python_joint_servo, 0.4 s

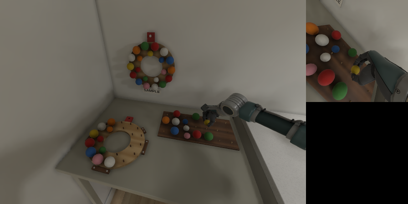R joints 80 70 -87 92 64 -51 37, 605 -371 62, 1 0 -100, 100 -9 1, 24, tips 15 27 124, 24 66 125, 6 66 125, -10 40 62, -21 39 56. Torso joints 671. Base. Head -7 36. Camera 140 -17 559, 81 -10 -58, -13 -99 0
arm.servo_j([1.390, 1.213, -1.521, 1.612, 1.118, -0.897, 0.648])
arm.gripper.move(0.024)
arm.move_thumb(0.015, 0.027, 0.124)
arm.move_index(0.024, 0.066, 0.125)
arm.move_middle(0.006, 0.066, 0.125)
arm.move_ring(-0.010, 0.040, 0.062)
arm.move_little(-0.021, 0.039, 0.056)
torso.move(0.671)
base.move(0.000, 0.000, 0.000)
head.move(-0.130, 0.620)

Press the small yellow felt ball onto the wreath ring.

arm.servo_j([1.433, 1.114, -1.481, 1.698, 1.057, -1.048, 0.786])
arm.gripper.move(0.009)
arm.move_thumb(0.016, 0.041, 0.120)
arm.move_index(0.023, 0.059, 0.123)
arm.move_middle(0.006, 0.059, 0.122)
arm.move_ring(-0.010, 0.041, 0.058)
arm.move_little(-0.021, 0.040, 0.053)
torso.move(0.672)
